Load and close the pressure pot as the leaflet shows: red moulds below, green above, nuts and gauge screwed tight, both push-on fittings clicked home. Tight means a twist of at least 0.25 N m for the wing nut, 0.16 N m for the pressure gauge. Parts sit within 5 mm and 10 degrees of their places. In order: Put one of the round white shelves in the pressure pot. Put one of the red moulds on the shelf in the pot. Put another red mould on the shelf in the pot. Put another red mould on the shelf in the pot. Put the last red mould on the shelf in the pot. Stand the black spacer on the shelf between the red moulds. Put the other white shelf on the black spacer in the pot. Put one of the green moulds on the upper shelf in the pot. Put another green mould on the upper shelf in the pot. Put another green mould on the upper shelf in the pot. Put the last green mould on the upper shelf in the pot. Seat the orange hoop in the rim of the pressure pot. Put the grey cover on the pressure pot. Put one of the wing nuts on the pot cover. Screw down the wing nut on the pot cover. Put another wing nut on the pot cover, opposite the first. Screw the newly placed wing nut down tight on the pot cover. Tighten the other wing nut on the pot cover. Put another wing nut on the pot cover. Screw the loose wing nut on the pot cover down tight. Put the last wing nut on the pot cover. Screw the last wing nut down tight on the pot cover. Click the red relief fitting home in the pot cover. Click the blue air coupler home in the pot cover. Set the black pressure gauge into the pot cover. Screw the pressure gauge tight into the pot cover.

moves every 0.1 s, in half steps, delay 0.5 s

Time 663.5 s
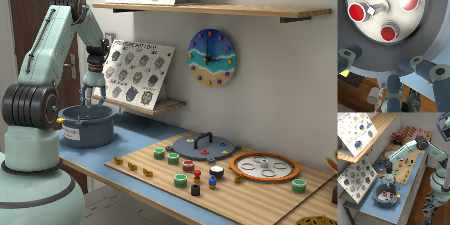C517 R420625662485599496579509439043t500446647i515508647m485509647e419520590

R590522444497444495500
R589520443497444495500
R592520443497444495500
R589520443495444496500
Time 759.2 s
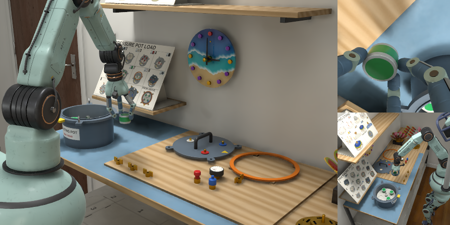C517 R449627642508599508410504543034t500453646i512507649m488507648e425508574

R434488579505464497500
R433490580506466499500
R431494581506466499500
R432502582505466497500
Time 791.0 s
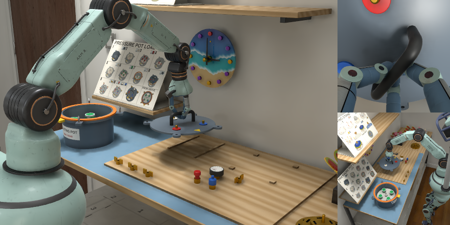C517 R508626635507600505453499588000t500492645i505501645m496502646e454524575

R405474547498536501500
R409474547500536500500
R408472548501536502500
R408472548499536503500
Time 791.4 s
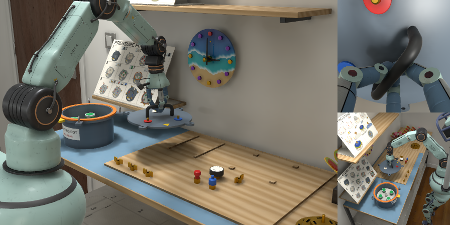C517 R487621642507600502477500597000t500492645i505501645m496502646e442516575

R407474551498536501500
R409476550500536500500
R410474549500534500500
R409474547500532500500
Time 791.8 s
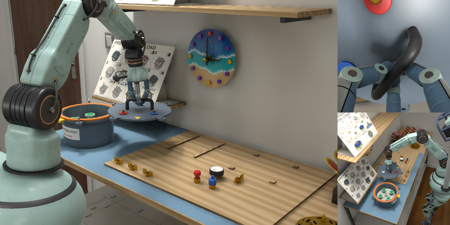C517 R466617652508600499504501600000t500492645i505501645m496502646e433515579

R409476550500532500500
R409480550499532498500
R407488551499530498500
R409496547500526500500
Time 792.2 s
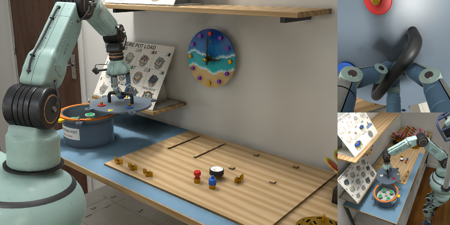C517 R446613663507600496530502595000t500492645i505501645m496502646e425517585

R420512541500524500500
R438526533500520500500
R463530521500512500500
R486522508502506499500
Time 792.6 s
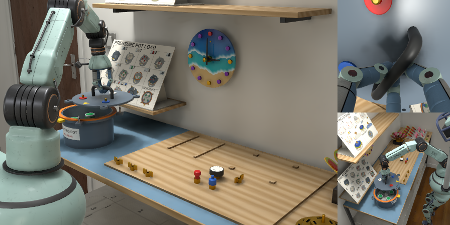C517 R426610674507600493552502585000t500492645i505501645m496502646e416523593

R497508499503504501500
hold
hold
hold
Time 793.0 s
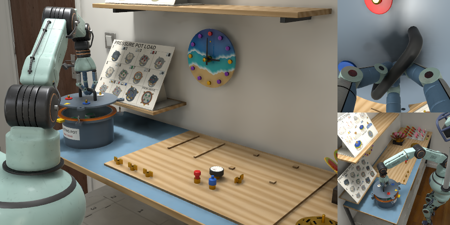C517 R410615682507599491565502576000t500492645i505501645m496502646e408534601

hold
hold
R501490497
hold
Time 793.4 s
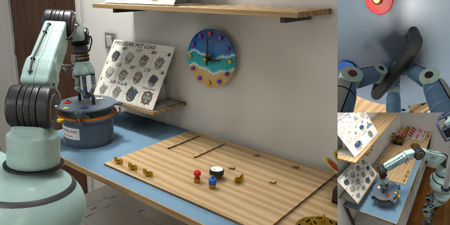C517 R410619683507599492567501574000t500492645i505501645m496502646e407536603

R501490497
hold
hold
R501498497499500503500
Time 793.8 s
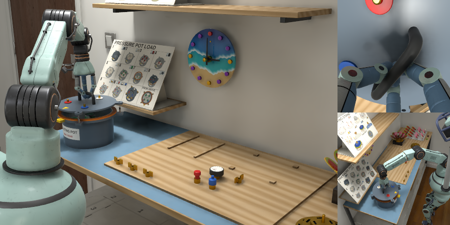C517 R410619683506599492567501574000t500492645i505501645m496502646e407536603

R500504496
R501506497499500503500
R501504497
R501504497
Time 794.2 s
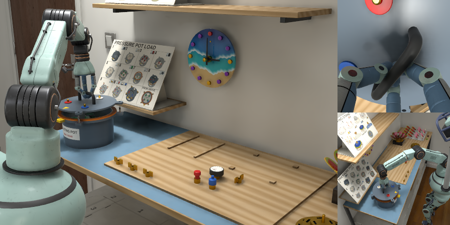C517 R410618683506599492567501574000t500492645i505501645m496502646e407536603

R499502498
R500498500
hold
hold
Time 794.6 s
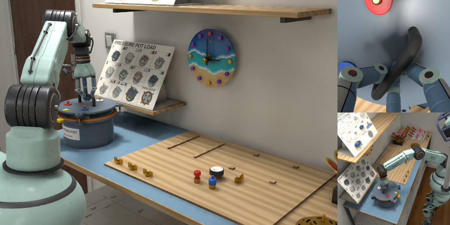C517 R410621682505600492567503574000t500492645i505501645m496502646e408536603

hold
R499496498
R499504498
R499506498
